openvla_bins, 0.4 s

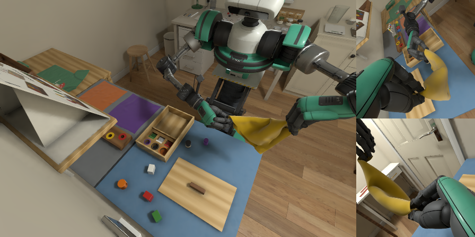R 212 6 649, 95 25 19, -8 77 -64, 0, tips 14 42 125, 22 53 126, 3 52 126, -13 47 122, -28 48 110. L 344 19 470, 3 63 78, 86 38 -33, 0, tips 16 -38 125, 22 -51 126, 3 -47 126, -12 -47 122, -27 -49 109. Base. Camera 1534, -3 -64 -77

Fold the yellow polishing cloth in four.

118 100 103 138 47 196 0 128 128 128 128 128 128 128 128 128 128 128 128 128 128 128 138 165 184 151 114 96 0 128 128 128 128 128 128 128 128 128 128 128 128 128 128 128 128 128 128
